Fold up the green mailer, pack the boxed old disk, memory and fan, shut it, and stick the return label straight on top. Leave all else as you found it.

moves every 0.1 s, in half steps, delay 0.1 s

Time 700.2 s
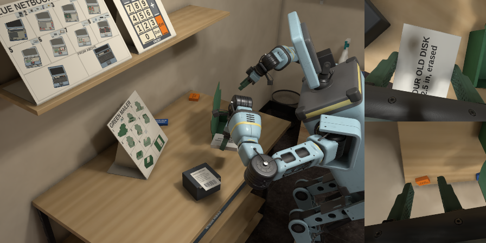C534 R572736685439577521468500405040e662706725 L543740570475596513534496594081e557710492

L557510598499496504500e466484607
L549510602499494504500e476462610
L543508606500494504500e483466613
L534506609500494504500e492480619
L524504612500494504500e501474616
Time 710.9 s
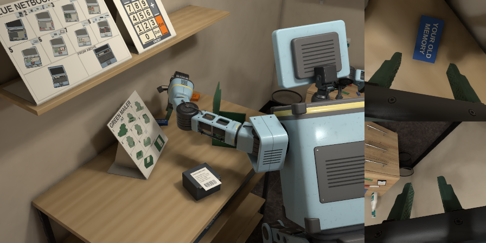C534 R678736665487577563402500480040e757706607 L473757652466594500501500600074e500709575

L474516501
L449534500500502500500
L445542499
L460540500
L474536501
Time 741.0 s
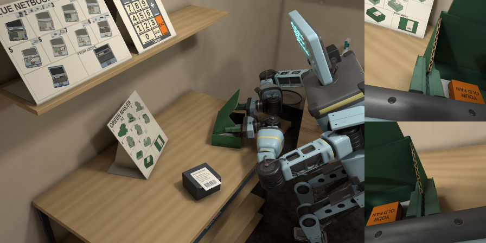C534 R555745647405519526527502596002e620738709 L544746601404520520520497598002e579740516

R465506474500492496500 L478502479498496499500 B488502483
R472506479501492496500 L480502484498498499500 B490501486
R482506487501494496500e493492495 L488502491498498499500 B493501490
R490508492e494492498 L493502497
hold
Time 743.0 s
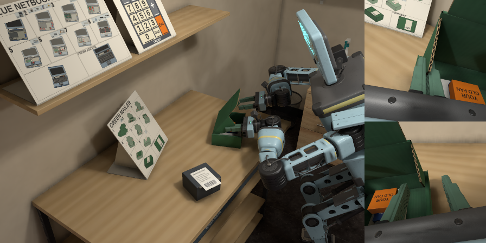C534 R567739650408533521518488598053e630729715 L544746602404521521521497598002e581740516

R514474526519488471504
R513472528519488471500
R512474526518486470500
R509472522518484470500
R503472520519484471500
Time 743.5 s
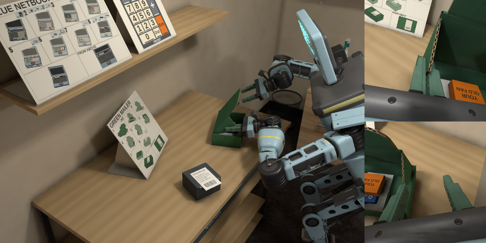C534 R570732657417554517499469595057e635717722 L544746602404521521521497598002e581740515

R497472518521482474500
R491474514518480475503
R486472510518480475500
R482474504520478475500
R477474500519476477500e488460487
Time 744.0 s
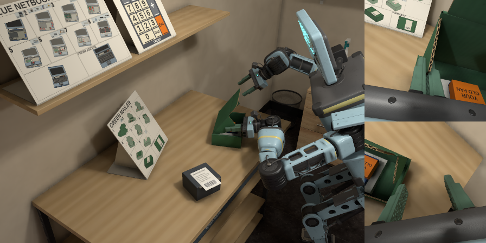C534 R568724660429569514472455585060e634707722 L544746602404521521521497598002e581740516

R471474498517476478500
R469474497517476478500
R470476495517476478500
R468474494519474479500
R467474492519474479500
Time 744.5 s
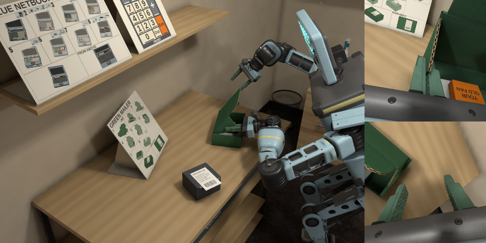C534 R559717659442581511444451567060e629698716 L544746602404521521521498598002e581740516

R469478486518474481500
R469480475516474480500
R469482458516472480500
R468488437515472482500
R468496415514472486500
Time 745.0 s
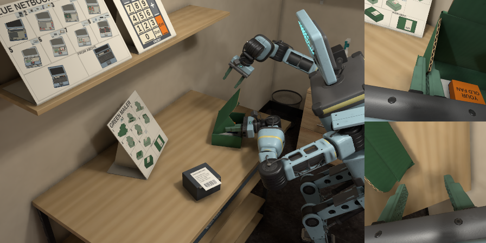C534 R551712650455589511421455542060e619691701 L544746602404521521521498598002e581740516

R471502401513474488500
R471504395511474487500e462480402
R476504410508478490500e474478415
R488502453504488495500e487492455
hold
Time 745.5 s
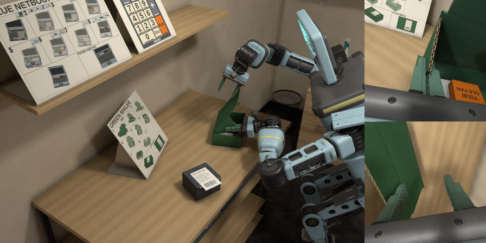C534 R545713627463592511410461521060e610687679 L544746602404521521521498598002e581740516

hold
R499500502499500502500
R505504498
R520514497
R531526497
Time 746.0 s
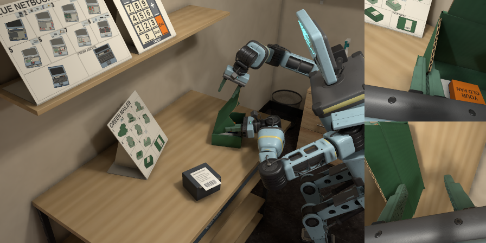C534 R547714627462592510410461521060e611688681 L544746602404521521521498598002e581740516

R532536495500500494500
R526544495497500486500
R518554496494500476500
R511556498494500470493 L497498501
R509552499493498467500e490522486
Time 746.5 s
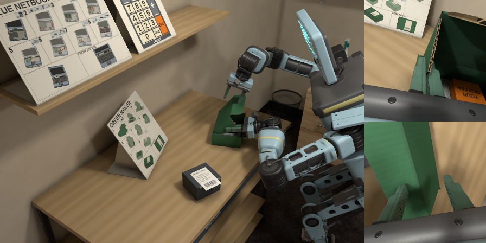C534 R553724626476597507406475522054e609694682 L545746602404520521521498598002e581740515

R505544498493500467490e494510483
R503536499494500466500e493500474
R496526500493500472493e495494474
R493522502497500486500
R492518504500500500493
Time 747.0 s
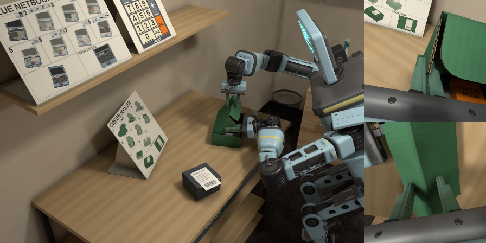C534 R553731625502600501403501522037e608694676 L544746602404521520520498598002e581740516

R492512504504500518500
R493512502506500524500
R495512502504500517500
R497508503500500500506
R499506502496500483500
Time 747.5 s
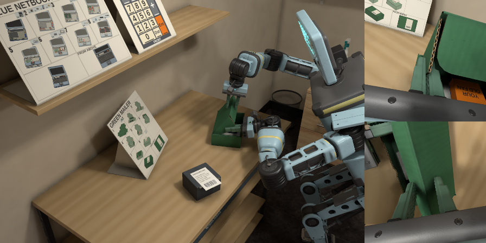C534 R553732626491600503403490522036e609694680 L544746602404522520520498598002e581740516

R503502499496500477507
R505496498497500486500
R505490498500500500507
R504488501504502517500
R502486501508502531507 L502500501501500503538
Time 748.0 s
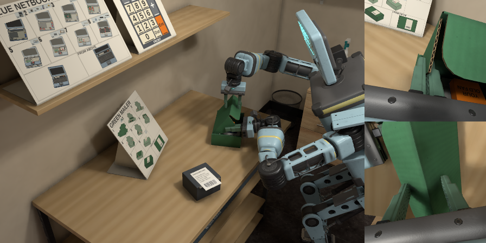C534 R554731625496600502403496522051e608694678 L544746602404522520520498598002e580740516

R502482501509500533500e517476534
R503484499507500528500 L511498493496504499540
L539490476488514493531
R501500498501500503500 L548486463477526487500
L526488460465542480500e514434405
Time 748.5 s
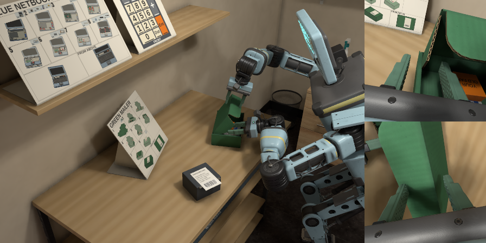C534 R554728625477597507405476522058e611690683 L551744598408527528531506595050e582736508

L500494466457550477500e522416395
L490494469454554474500e531416407
R499502502 L490496470454554474500e532422427
L488498476457556473500e525428450
L483502487459556472496
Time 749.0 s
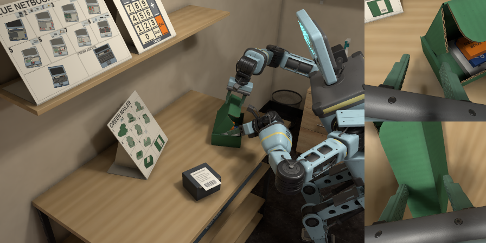C534 R554727625477597507405477522058e611690683 L550743590438562549575527561050e589715486

L477510504463556473500
L473516520466558472494
L472518528466560472500
L471520532464562470497
L472524530466562470500
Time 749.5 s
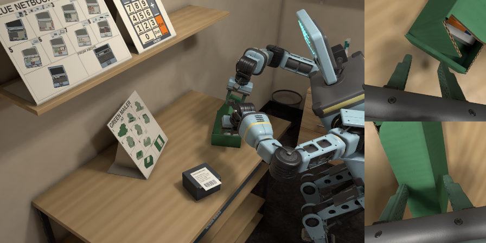C534 R554728625478597507405477522058e611690683 L542746594485588545599514504040e581708500

L474528529471556474500
L485536522482534485500
L496544518491514495500
L500534506
hold
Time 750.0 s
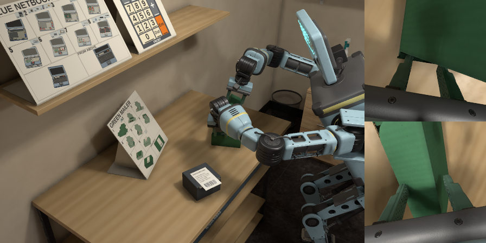C534 R555727625477597507405477522058e611690683 L539754600508594533597501475040e575710517

hold
hold
hold
R491510501498498489495
R486516503494498476487
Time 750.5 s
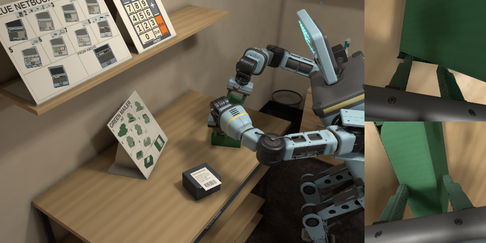C534 R554728625481598506404480522057e610690682 L539754600508594533597501475040e575710517

R488520504492500471500 L499516502
R493518502493500472492
R493518502496500477500
R496522500496500482494
R495520502500500500500
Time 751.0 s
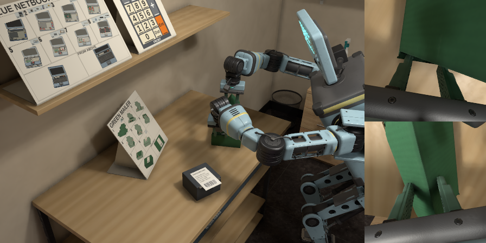C534 R552731626503600500402502522034e607694675 L539754600508594533597501475040e575710517

R495520502506500519497
R499522502508500531500
R508528501509500533500
R513534499509502533500e514498542
R513534499509502533500e511498532
